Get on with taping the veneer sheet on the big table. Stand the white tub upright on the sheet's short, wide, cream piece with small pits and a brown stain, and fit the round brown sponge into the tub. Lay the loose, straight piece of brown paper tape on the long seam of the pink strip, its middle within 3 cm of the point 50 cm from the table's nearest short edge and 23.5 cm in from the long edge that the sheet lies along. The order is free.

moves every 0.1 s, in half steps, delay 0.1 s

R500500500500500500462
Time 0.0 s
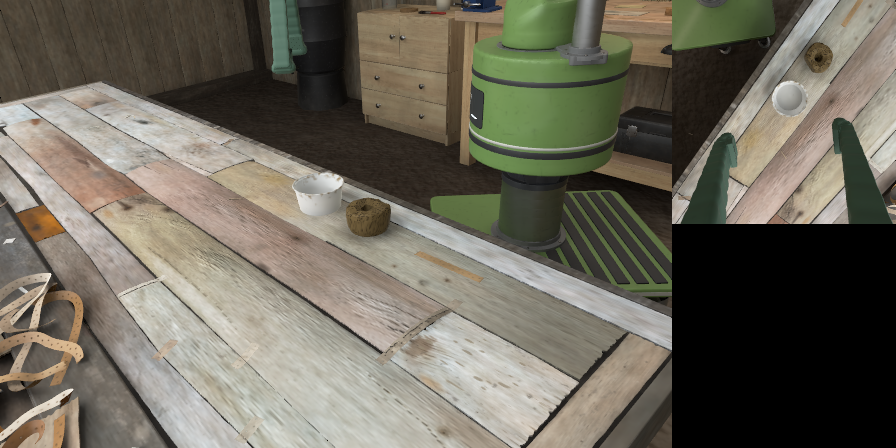C529 R473554510500600500491500400140e557434541

R504504494500498500500
R511510486500496500500
R526520470500490500500
R539530451500484500500
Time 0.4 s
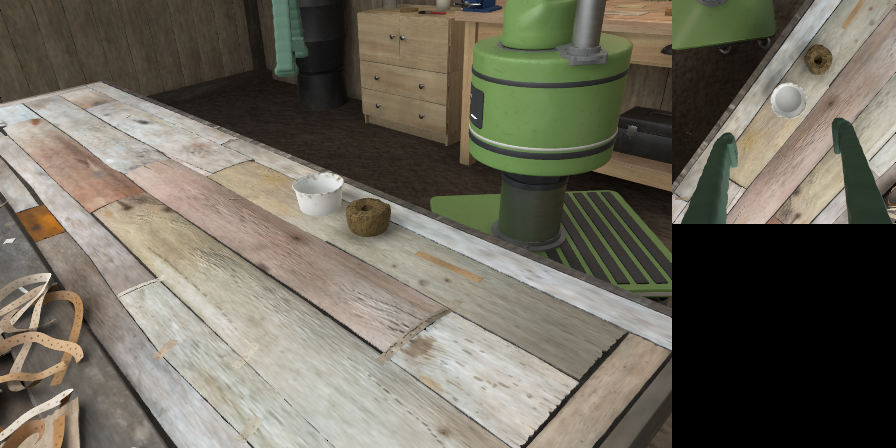C529 R475556508500600500494500400136e557434540

R550540437500480500500
R556548430500478500500
R559550427500476500500
R560548426497476499500
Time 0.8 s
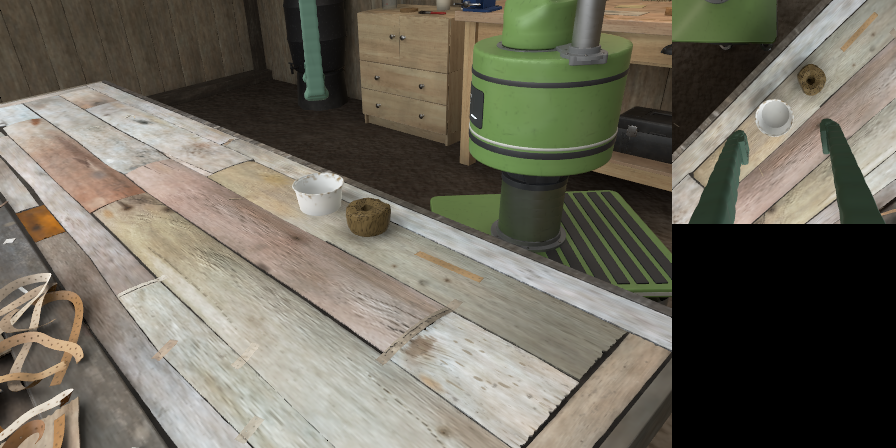C529 R486565494500600501509501400103e560434534

R560548426497476499500
R561548428497476499500
R560548426499476498500
R560550426499476498500
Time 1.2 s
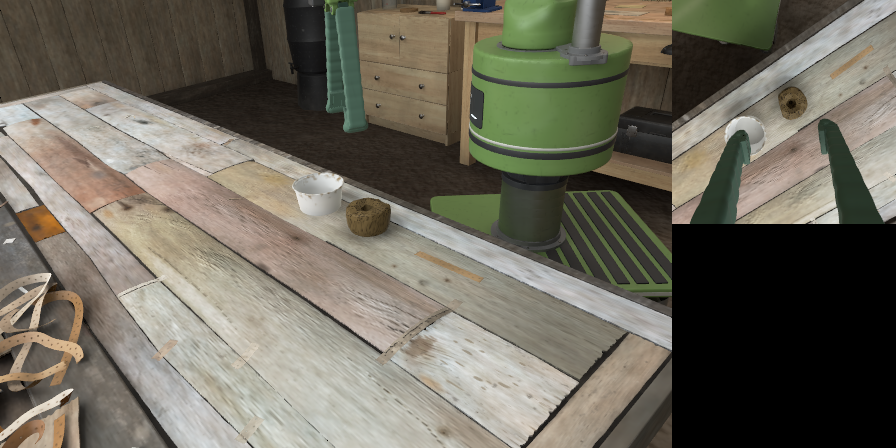C529 R500576478500600501528501404102e562436526

R558550425497476499500
R560548426497476499500
R560548426497476499500
R560550426497476499500
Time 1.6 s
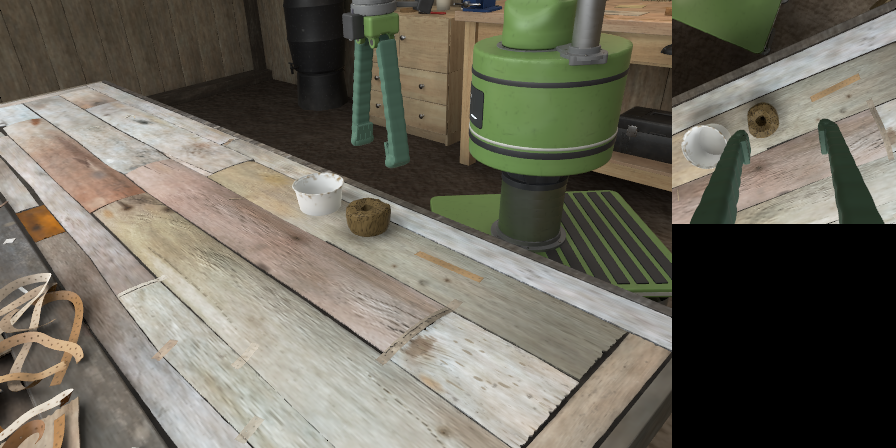C529 R513587461500600501545501411102e564440515

R559548427497476499500
R559548427497476499500
R558546429497478499500
R552542436497480499500
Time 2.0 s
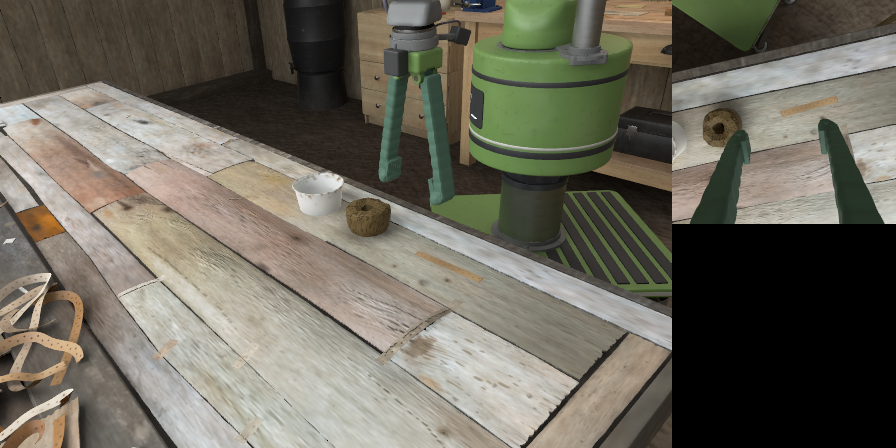C529 R526597445500600501561501420102e567447502

R540532448497484499500
R526522466497488499500
R514512483
hold
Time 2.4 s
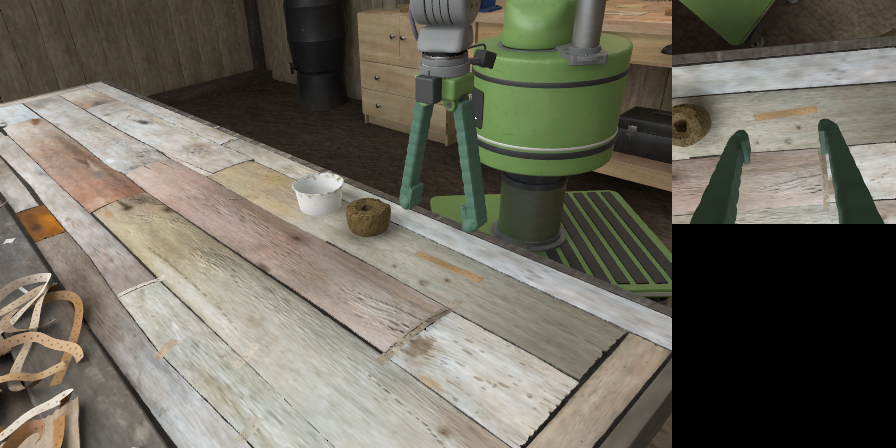C529 R534604435500600501569500428102e570453494

hold
R500500500500500500500
R500500500
hold
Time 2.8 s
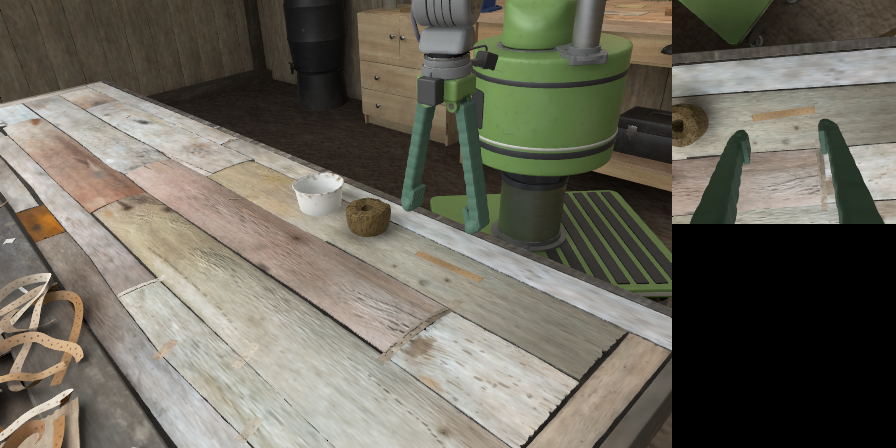C529 R535604435500600500569500428102e570453493

R501508502
R503518503
R508540507
R513564509
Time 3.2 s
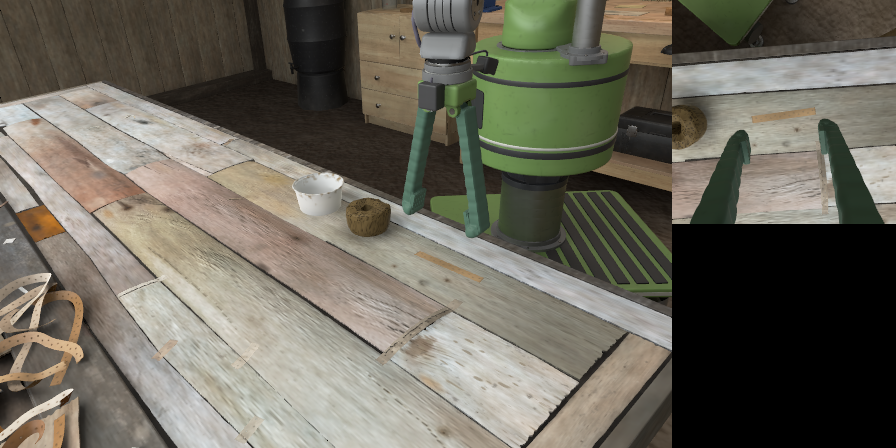C529 R535607436500600500569500428102e570454493

R513578509
R512580508
R508566507
R504544505
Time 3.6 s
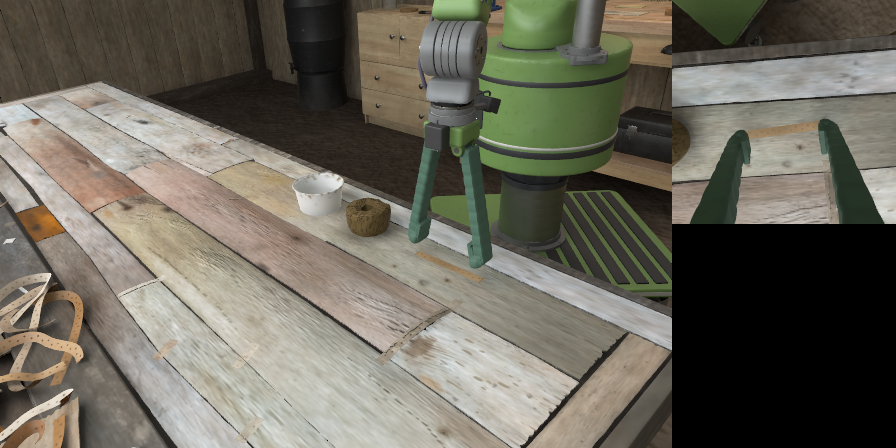C529 R538623438500600501569500428102e567462487

R501528502
R500520500
R499512498
hold
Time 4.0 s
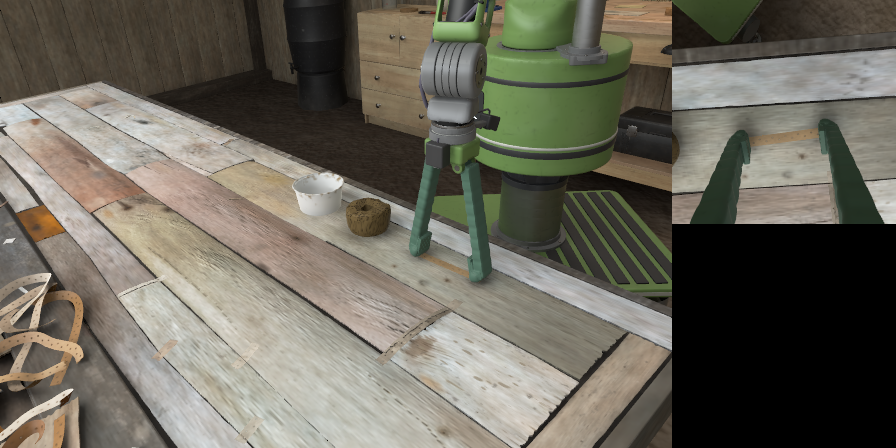C529 R538629438500600500569500428102e565466485

hold
R500504500
R500502500500500500490
R500502500500500500490
R500502500500500500490
hold
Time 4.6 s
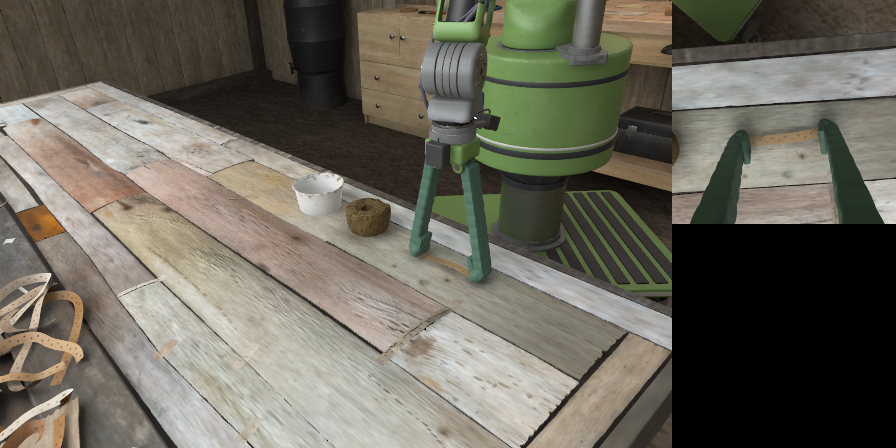C529 R538629438500600500569500428099e566466485

R500502500500500500490
R501504502500500500490
R501504502500500500490
hold
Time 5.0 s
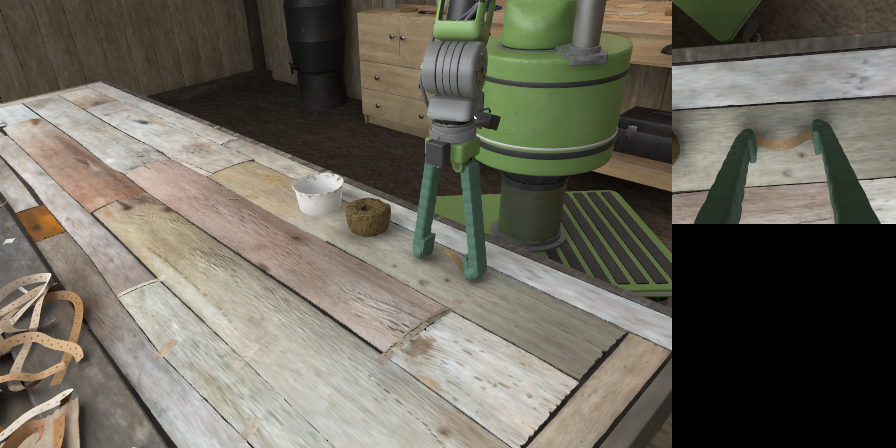C529 R538628438500600500569500428082e566466485

hold
hold
R500504500502500499490
R500498500502500499490
R501492502500500500490
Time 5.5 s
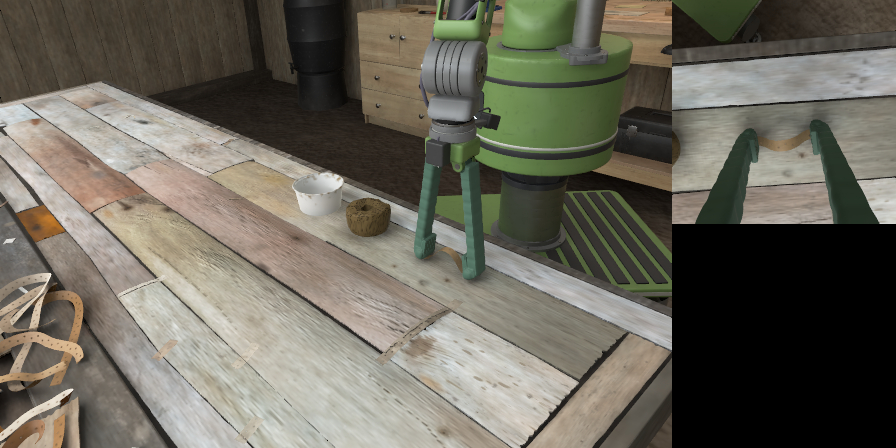C529 R538628438500600500569500428075e566466485

R501490502
R500490500
R500494500500500500494
R500496500
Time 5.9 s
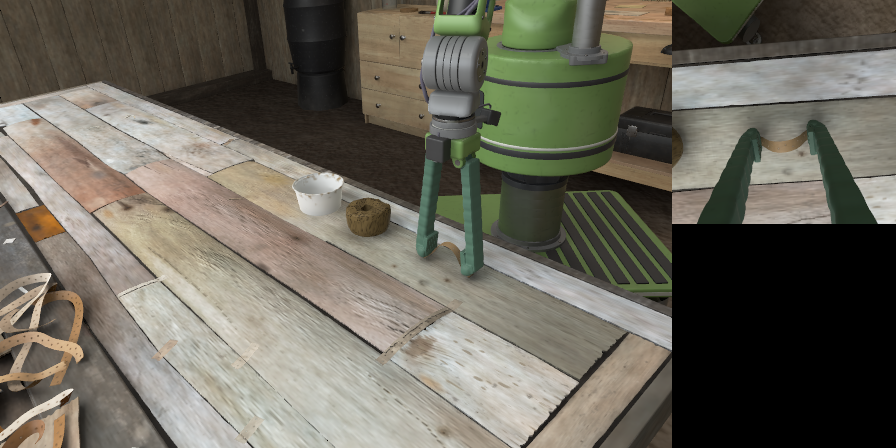C529 R538627438500600500569500427068e566465486

R500494500
R500492500
R500482500
R500474500
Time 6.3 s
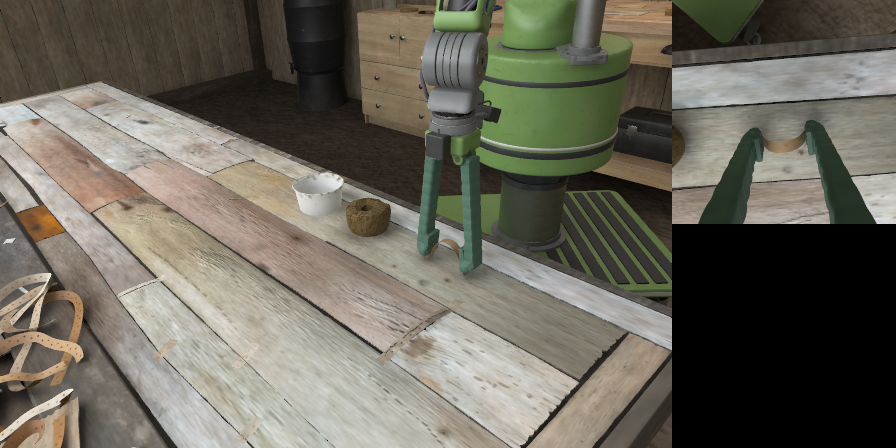C529 R538625438500600500569500427063e566464486

R500472500
R500476500
R500486500
hold
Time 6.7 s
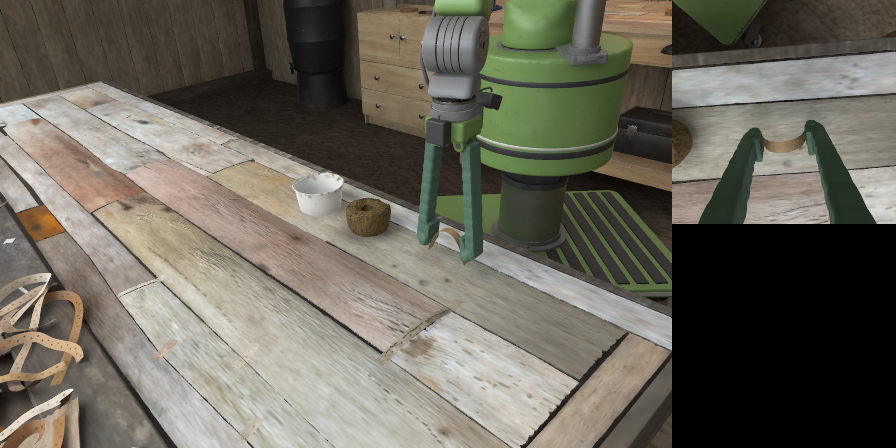C529 R538620438499600500569500427063e568460488

hold
R488500503
R472500506
R447500514500502500500
